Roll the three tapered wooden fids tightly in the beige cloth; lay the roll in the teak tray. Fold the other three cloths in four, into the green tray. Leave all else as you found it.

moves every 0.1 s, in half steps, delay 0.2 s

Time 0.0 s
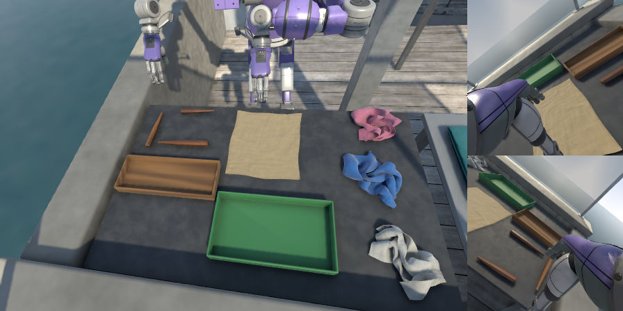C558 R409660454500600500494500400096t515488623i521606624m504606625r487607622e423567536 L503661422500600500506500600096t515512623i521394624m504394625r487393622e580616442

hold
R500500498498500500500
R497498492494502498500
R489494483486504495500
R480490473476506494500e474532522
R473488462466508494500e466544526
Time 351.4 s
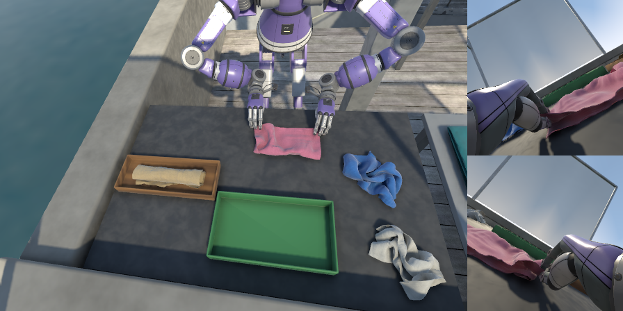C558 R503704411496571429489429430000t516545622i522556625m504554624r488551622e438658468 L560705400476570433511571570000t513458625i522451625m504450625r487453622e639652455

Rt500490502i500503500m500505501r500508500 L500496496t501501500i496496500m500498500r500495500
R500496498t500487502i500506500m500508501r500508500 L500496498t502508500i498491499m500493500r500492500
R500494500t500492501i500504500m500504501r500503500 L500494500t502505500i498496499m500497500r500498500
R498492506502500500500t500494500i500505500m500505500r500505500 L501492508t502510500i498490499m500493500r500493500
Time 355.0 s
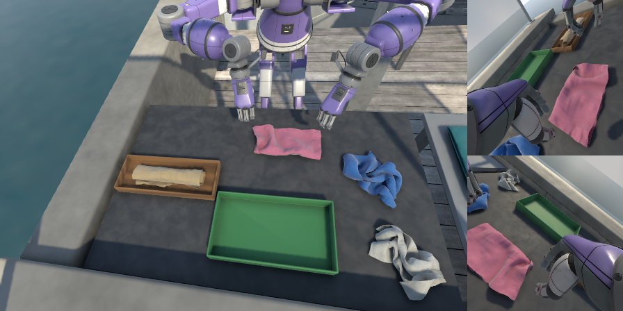C558 R495669400505598517502517402031t515524624i521570625m504570625r488570622e432617463 L561674391505600506568492572031t515476624i521430625m504430625r487430622e635604446

R492500501 L492516497500532504500t500499500i500501500
R492500503498498500500 L492520497500532504500t500495500i500503500m500502500
R490500503498498498500 L492524497500532504500t500501500i500501500r500501500
R488500505498498498500 L492528499500532504500t500497500i500502500
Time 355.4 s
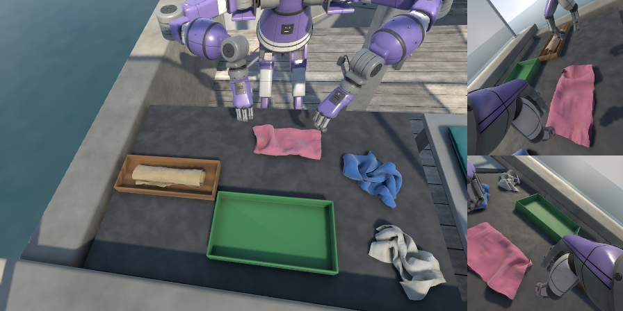C558 R494669401505598517503516401031t515524624i521570625m504570625r488570622e431617464 L560677391504600505582494558028t515474624i521431625m504430625r487431622e635609445

R486500505498496498500 L492530499500532502500t500501500i500499500r500501500
R484500505496496498500 L492532499500530502500i500500501m500501500e485526487
R484500505496496498500 L492534499500530504500i500499500m501500500r500501500
R481500507496496498500 L494534500500532504500i500501500m500501500
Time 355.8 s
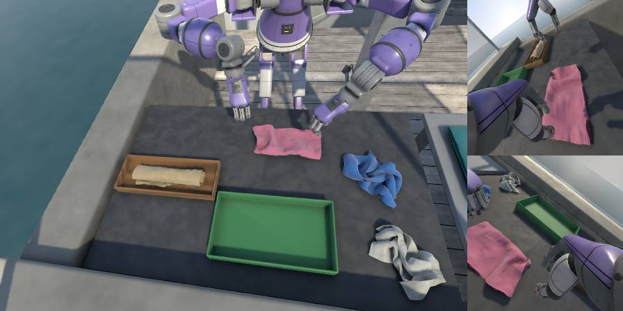C558 R491668402506599515506515401031t515524624i521570625m504570625r488570622e428618467 L558683390502600504594496534025t515473624i521433625m504432625r487432622e634616443

R481500507498496498500 L494536500500532504500i500502499m500499500r500501500
R479500507496494498500 L492536499500532504500t500496499i500504499m500501499r500501500
R477502508496494498500 L492538501500532502500t500499500i500502500m500502500r500501500
R469504512494494494500 L492540501500530502500t500496499i500501500m500501500r500501500
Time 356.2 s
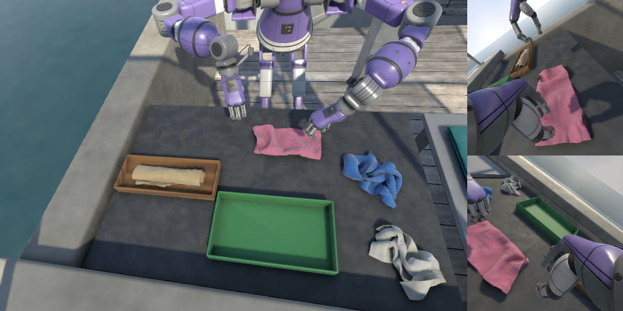C558 R487668403507599512509512401031t515524624i521570625m504570625r488570622e425619472 L556691390500600504599499511026t515473624i521433625m504432625r487433622e630624440

R463506515493492491500 L492542499502528502500t501488497i500506498m500503499
R461504515495490492500 L494548500502522502500t500501500i500499500m500501500
R461504509496490494500 L498550502502514500500t500498500i500502500m500501500e475526490
R474502504 L500540502500506500500t499507502i500496501
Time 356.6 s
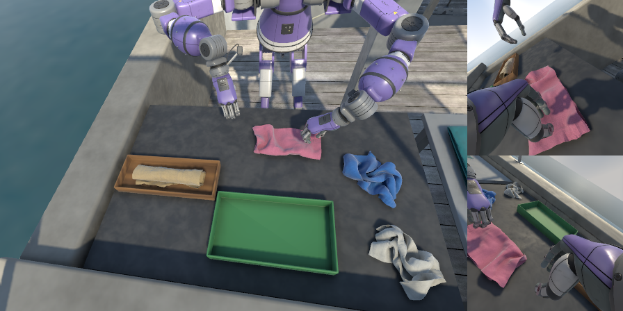C558 R480669406511599508515507401031t515524624i521570625m504570625r488570622e421620480 L554699390499600505599501489014t515466622i521438624m504435624r487434621e624632437

R486500503500498500500 L500526500i500498501m500500501
R494500500500498500500 L500512498
L500504498500500500500
R500500500 L500500500
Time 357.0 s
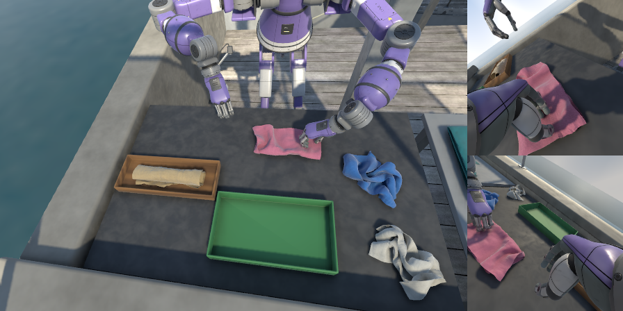C558 R475670407513599508519505402031t515524624i521570625m504570625r488570622e418621487 L554707391499600505599502485021t515471624i521435625m504435625r487434621e620636436

hold
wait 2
L500502500
L500504500
L500506500
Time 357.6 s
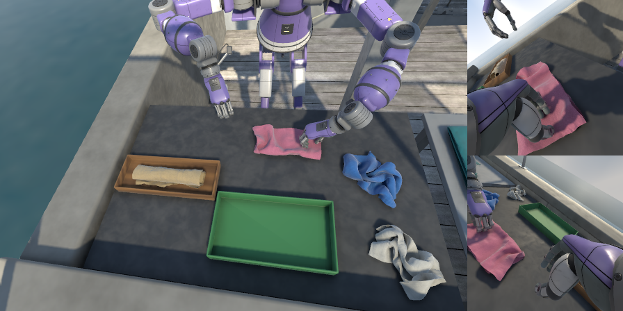C558 R475670407513599508520505402031t515524624i521570625m504570625r488570622e418621487 L554707391499600505599502485022t515472624i521434626m504435626r487434621e620637436

L500508500
L500510500
hold
Lm500499500
Lt500500501
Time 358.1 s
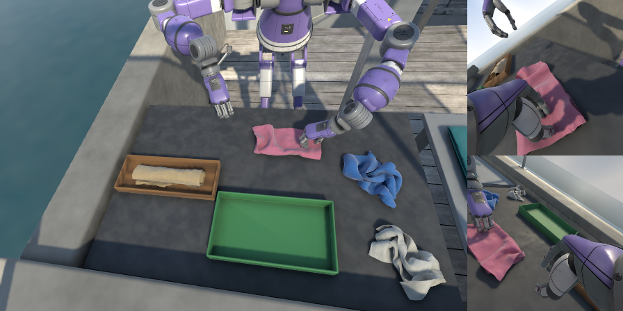C558 R475670407513599508520505402031t515524624i521570625m504570625r488570622e418621487 L554708390499600505599502485022t515472624i521434626m504435625r487434621e620637436

Lt500498500i500502500m500501500r500505500
L500508502t501491498i500506498m500503499r500507500
L498508502t501482494i500511496m500506498
Lt503475491i499514495m500508497r500504500
L498504502t502479492
R500500500 L498504502i500508498m500505499
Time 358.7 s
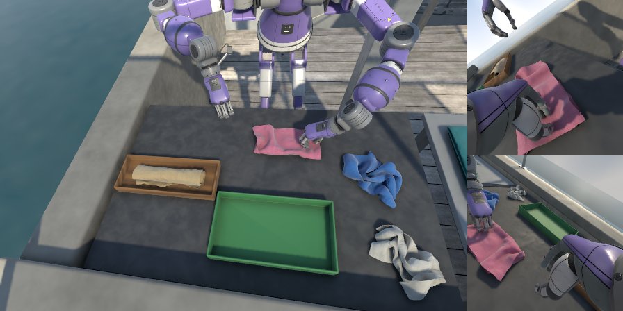C558 R475670407513599508520505402031t515524624i521570625m504570625r488570622e418621487 L554708390499600505599501485016t515468624i521438625m504436625r487439622e620637436

L498506502t502486494i500510497m500503500r500502500
L498508502t502485494i500511497m500504500r500502500
L498508502t502484493i499512496m500504499r500503500
L498508502m500504499r500503500
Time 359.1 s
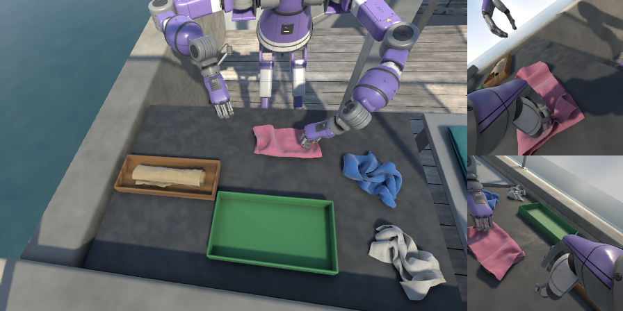C558 R475670407513599508520505402031t515524624i521570625m504570625r488570622e418621487 L554708390499600505599502485000t516457621i521443623m504443623r487442622e619638436

L498508504t503483493i499513496m500505499r500503500
L498508504
L498508504t504483492i500514495r500502500
Lt504482492m500503499r500503500
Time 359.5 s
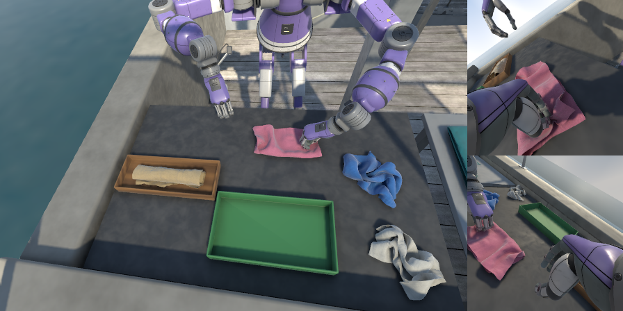C558 R475670407513599508520505402031t515524624i521570625m504570625r488570622e418621487 L553708390499600505599502485000t514456621i521444624m504447623r487445622e619638436

L498508502t504481492i499514495
L498508502m501503499
Lt504481491i498514494m501504498r500501500
Li498515494r500501500
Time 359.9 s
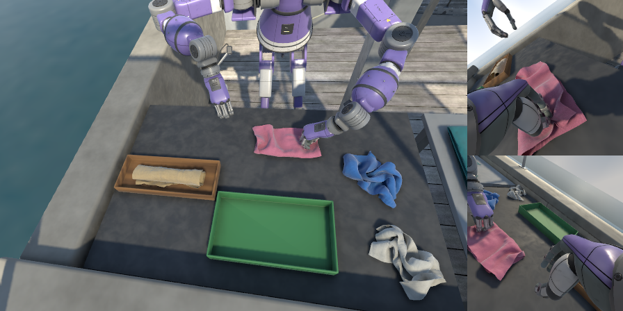C558 R475670407513599508520505402031t515524624i521570625m504570625r488570622e418621487 L552708390499600505599502485000t514455621i522445624m504448623r487448622e619638436

Lt505480491
Lr500501500
hold
Lm500505498r500501500
L500508500t506479490
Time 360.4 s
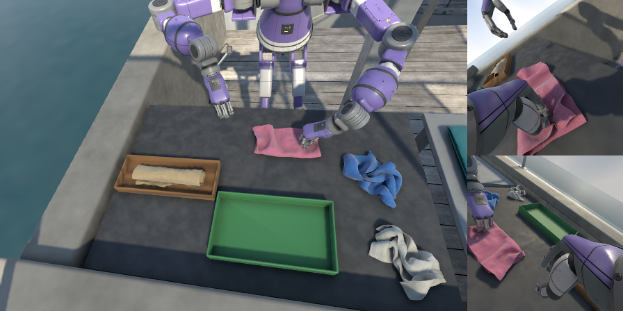C558 R475670407513599508520505402031t515524624i521570625m504570625r488570622e418621487 L552708391499600505599502485000t512455622i519446625m505448623r487449622e619638436

Li501516493
Lr500501500
Lm500505498
L502506502i497510495
Li496509496m501506498
Lm501506498
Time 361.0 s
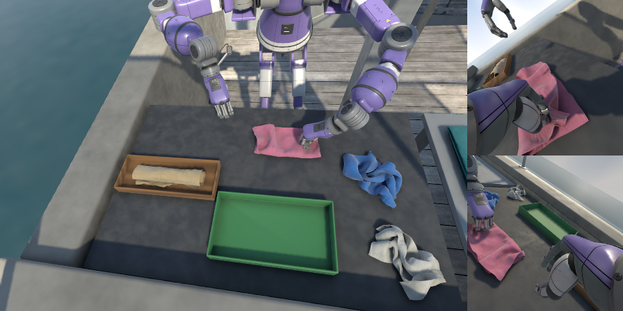C558 R475670407513599508520505402031t515524624i521570625m504570625r488570622e418621487 L552708391499600505599502485000t514451621i524451623m504448623r487451622e619638436

Li498509496
Li498510495
hold
Lr500501500
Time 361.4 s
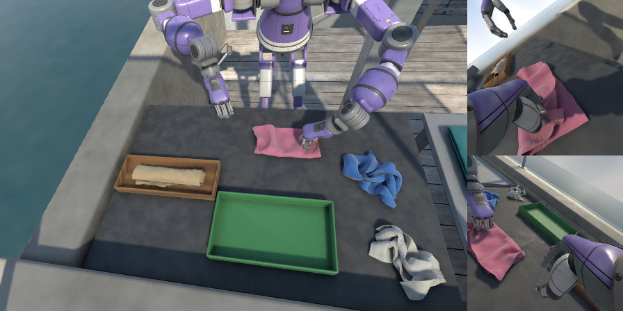C558 R475670407513599508520505402031t515524624i521570625m504570625r488570622e418621487 L552708391499600505599502485000t513450620i522452623m504448624r487451622e619638436

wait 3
Lt505487493i499508496m501506498r500499500
L502504502t504497499i500501499m500501500r500496500
Lt503510503i500493502m500496501r500492500
L504502502t503513504i500491502m500495501r500492500
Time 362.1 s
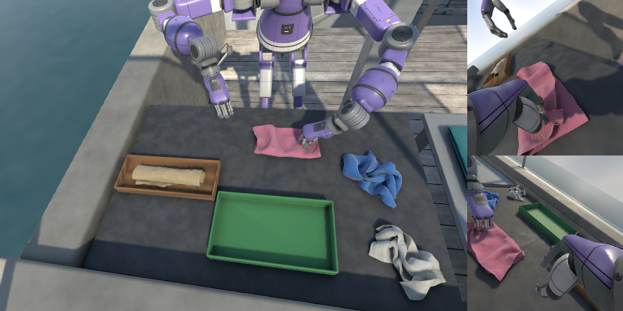C558 R475670407513599508520505402031t515524624i521570625m504570625r488570622e418621487 L552708391499600505599502485000t512450620i521452623m504447624r487451622e619638436

L504500502t503515504i500489502m500492501r500492500
L504498500t503513504i500490502m500493502
L502498500t501510501i500489501m500491501r500494500
L504498500t500507501i500495500m500496501r500497500
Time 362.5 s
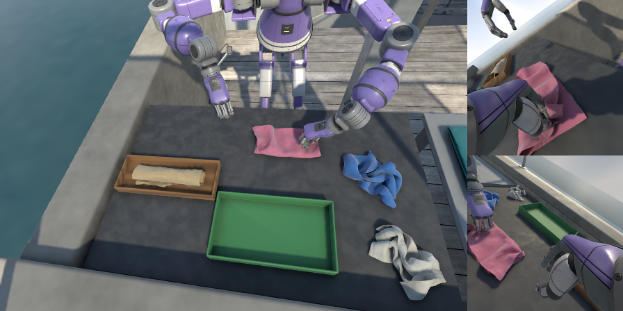C558 R475670407513599508520505402031t515524624i521570625m504570625r488570622e418621487 L553708391499600505599502485004t515461623i521443625m504442624r487442622e619637436

L504498500t500510501i500496500m500493501r500495500
L504496498i500499500m500498500
L504494498t500509500i500497500m500497500r500495500
L506494500t500503500i500499500m500500499r500497500
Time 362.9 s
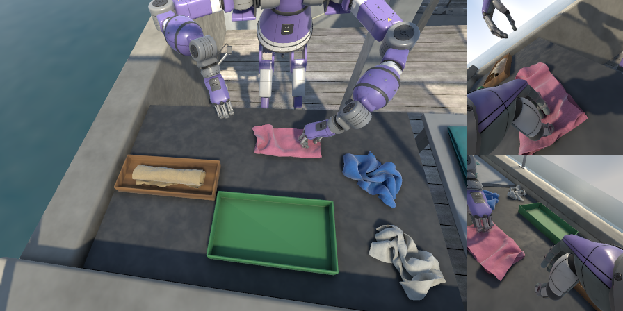C558 R475670407513599508520505402031t515524624i521570625m504570625r488570622e418621487 L554707391499600505599502485018t515469624i521436625m504436626r487438622e620637436

L506488502t500502500i500497500m500497500r500496500
L506480502t500499500
L506476504i500497500
L506478504r500499500
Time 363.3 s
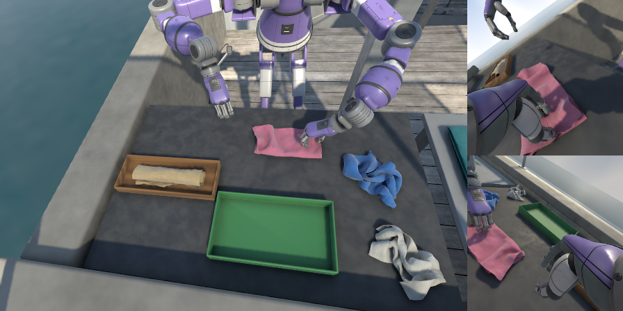C558 R475670407513599508520505402031t515524624i521570625m504570625r488570622e418621487 L555705391499600505599502485028t515476625i521433625m504432625r487432622e621636437

L504484504i500499500
L502488502
hold
hold
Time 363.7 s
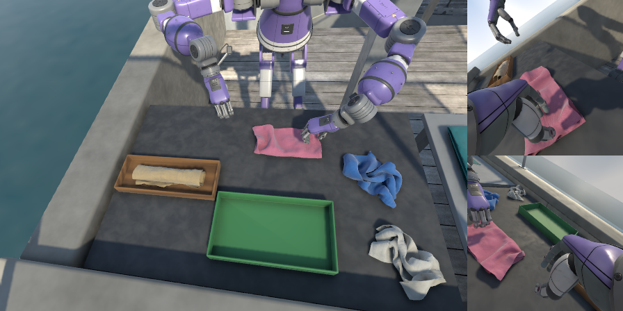C558 R475670407513599508520505402031t515524624i521570625m504570625r488570622e418621487 L556701392499600505599502485029t515475625i521431625m504431625r487431622e623634437

hold
hold
R512504497500502500500 L512492499502492500500t500501500m500499500r500499500
R528508494500504502500i500501500 L528484498504484498500i500499500
R543512491500504502500i500499500 L540476497504476498500
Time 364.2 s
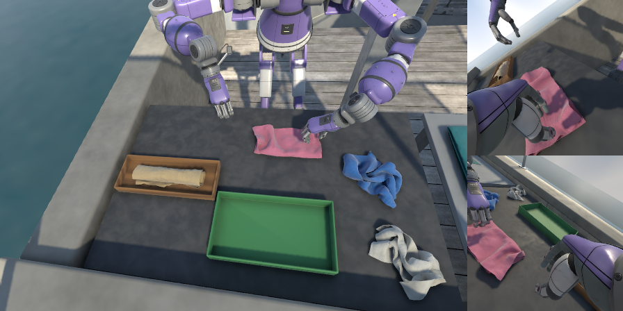C558 R475670407513599508520505402031t515524624i521570625m504570625r488570622e418621487 L556701392499600505599502485029t515475625i521431625m504431625r487431622e624634437

R551514488500506502500i500501500 L548474497506470498500t500502500m500499500r500499500e544474525
R555516486500506502500t501504500i500498500m500499500e524496450 L550470496506468500500e544472527
R557516484500506502500t500500501i500499500 L548470495506468500500i500499500m500499500r500499500
R559514482500506502500t501504500i500498500 L546472497506468500500m500499500
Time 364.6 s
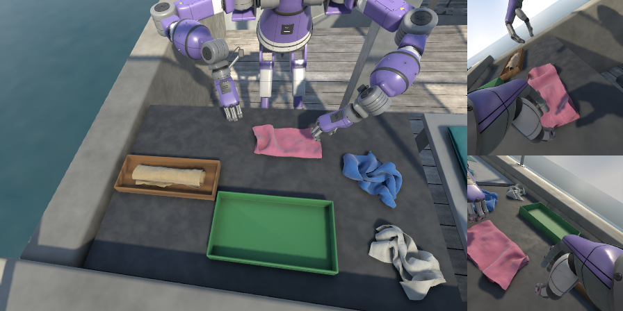C558 R485672404512599507516505401031t515524624i521570625m504570625r488570622e421622480 L565695391499600509600501505032t515477625i521430625m504430626r487429622e631630441

R561518482500506502500t500499500i500501500r500499500 L544472497508468499500t500501500i500499500m500498500r500499500
R562518480498506502500i500500501 L542472497508468501500i500499500m500499500
R564518478500506502500 L542472499508468503500t500502500i500498500m500499500r500498500
R568518475500506502500i500499500 L542474501508468503500i500499500m500499500
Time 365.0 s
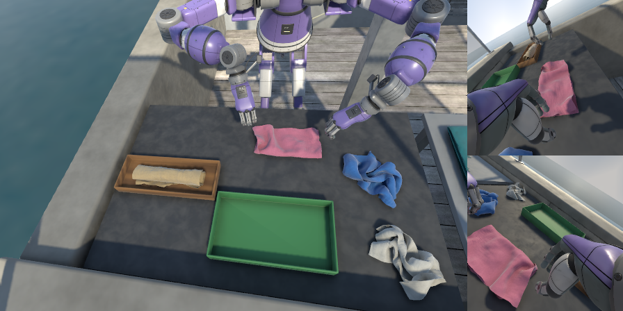C558 R497676400510599507511506401028t515526624i521569625m504569625r488570622e428622468 L575689391496599513596500528034t515478625i521429626m504428626r487428622e639626447

R566518473498506502500e556504444 L542476501508470503500i500499500
R568520471498506502500 L540474503508470505500i500499500m500499500e528480532
R566520471500506502500 L538474505510470507500t500501500m500499500r500499500
R566520471500506502500 L536476503510472507500
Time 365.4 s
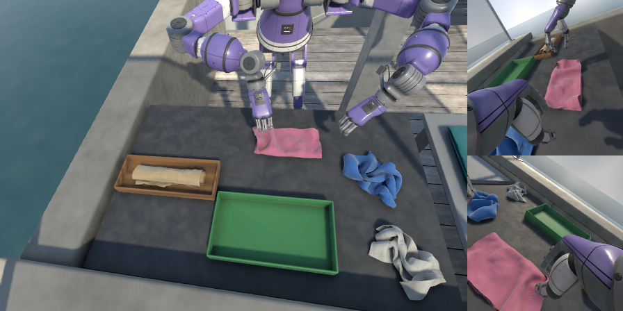C558 R512680394509599506507505400029t515525624i521569625m504569625r488569622e438624456 L583683391491598517587500550037t515479625i521427626m504427626r487427622e646623453

R566522471500506502500 L534480502510472507500t500501500i500499500m500499500
R566522469498506502500 L532476502507472509500
R568524469498506502500 L530476504507472509500
R564522472500506502500 L528476502507474509500
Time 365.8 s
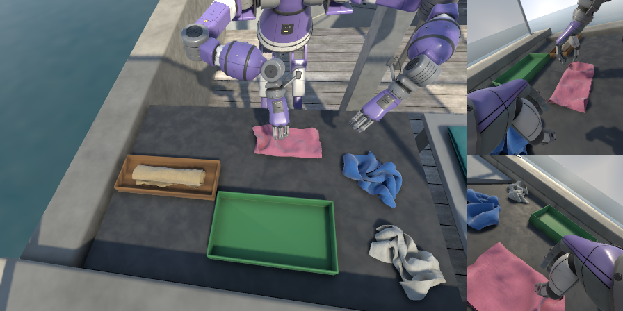C558 R524684389508600506503506400029t515525624i521569625m504569625r488569622e452626446 L590679391483596521576500565038t515480625i521426626m504426626r487426622e651620460

R564524472500506500500r500499500e574510473 L524476500507472509500
R566526471500508500500t500504500i500498500m500499500 L524474500507472511500
R566522471500508502500t500501500i500499500 L522474500507474513500
R566526473500508502500t500504500i500497500 L520474499507474513500
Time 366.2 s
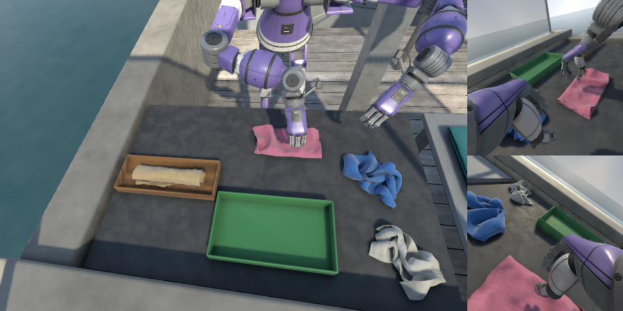C558 R540690381507600506497506400029t515525624i521569625m504569625r488569622e468630439 L596673392471593521558500581039t515480625i521426626m504426626r487426622e655619466

R560532476500508502500t500499500i500501500 L516478499507476511500
R547548483500506500500i500501500 L512484499505484508500
R531558490500504500500t500498500e548528503 L506490500502492504500
R512552495 L502496500500496502500
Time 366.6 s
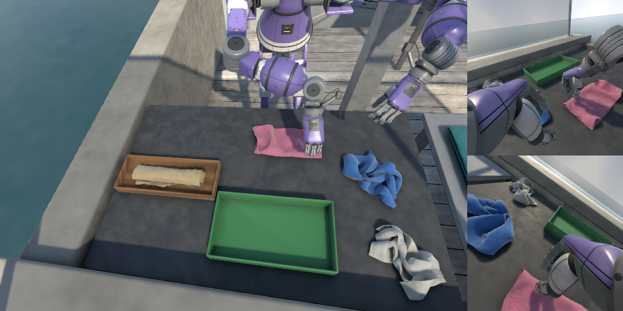C558 R553696376506600507491507401025t515527624i521567625m504568625r488568622e486634435 L600667391459589519542500591039t515480625i521426626m504426626r487426622e658619471

R504536498
R502520500
hold
hold
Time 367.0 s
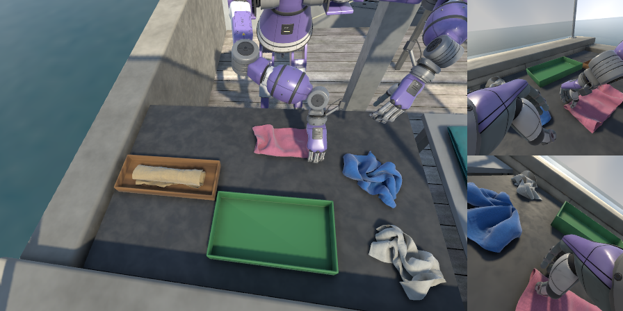C558 R556706375506600507490507401027t515526624i521568625m504568625r488568622e493639436 L600666391457588518540500592039t515480625i521426626m504426626r487426622e659619473

hold
R500504500502500500500i500499500m500499500
R500508502504500500500
hold
hold
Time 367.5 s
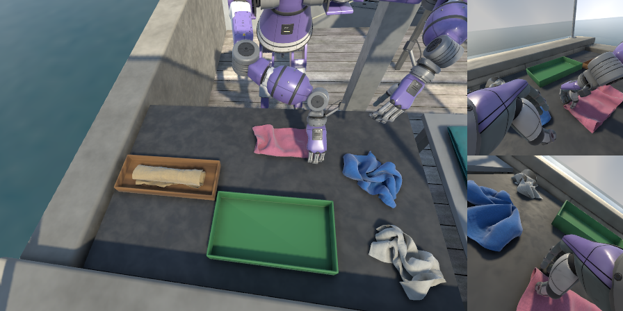C558 R556707375506600507490508401027t515526624i521568625m504568625r488568622e493640436 L600666391457588518540500592039t515480625i521426626m504426626r487426622e659619473

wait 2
R500502500
Rt500502500i500499500r500496500
R502504502t501509498i500495499m500498499r500494500
Rt500501500i500499500m500500501r500497500
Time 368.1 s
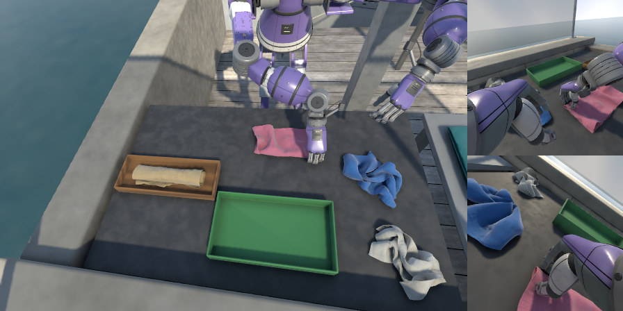C558 R556708375506599508490509401026t515526624i521567625m504567625r488568622e494640436 L600666391457588518540500592039t515480625i521426626m504426626r487426622e659619473

R500502504t500506498i500496499m500498499r500496500
R500500504t501511497i500493498m500496499
Rt502521493i499488496m500493498r500497500
R500502502t502519493i499490496m500494498
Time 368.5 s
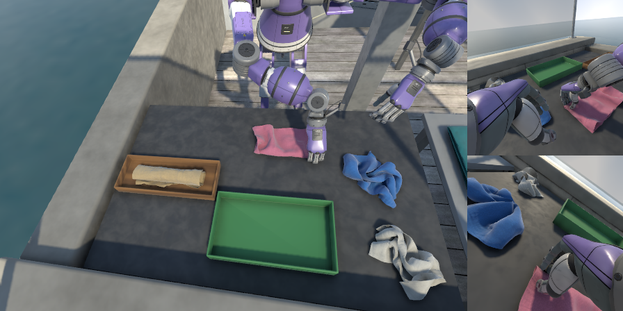C558 R556708376506599508490509401018t515531623i521564625m504566625r488563622e494641437 L600666391457588518540500592039t515480625i521426626m504426626r487426622e659619473

R500502504t501513495i500493498m500495499r500498500
R500504504i500495499m500496499r500497500
R500504504i500494499m500495499
R500502504t501508497i500493498m500495499r500497500
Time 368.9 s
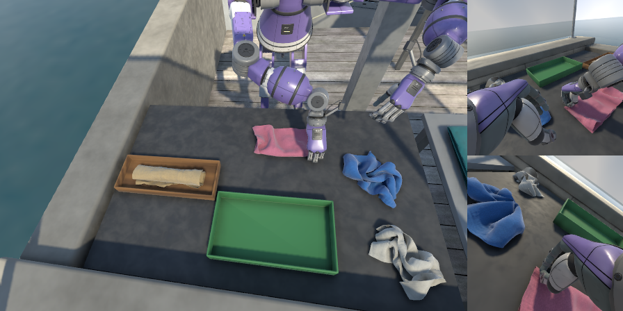C558 R557708376506599508490509401000t517547619i521555622m504561624r488560622e493641437 L600666391457588518540500592039t515480625i521426626m504426626r487426622e659619473

R500502504t501509497i500492498m501494499r500497500
hold
R502504504t501510496i499492497m501494498r500498500
R502504504t501512496i499491497m500493498r500498500
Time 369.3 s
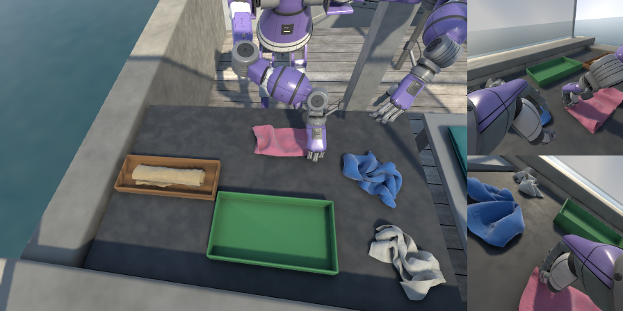C558 R556708377506600508490508401000t517546620i521555623m504559624r488557622e493641437 L600666391457588518540500592039t515480625i521426626m504426626r487426622e659619473

R500502506t501512495r500498500
Ri499490497r500498500
R500504504t501513494i499489496m500492497r500497500
Ri499488496
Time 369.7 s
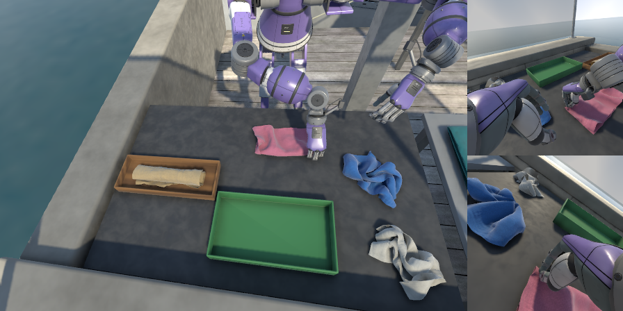C558 R557708377506600508490508401000t516547620i521555624m504558625r488555622e492641437 L600666391457588518540500592039t515480625i521426626m504426626r487426622e659619473

R502502502t501514494i500488495
hold
Ri500488495m501493497r500499500
R500504500t502515493
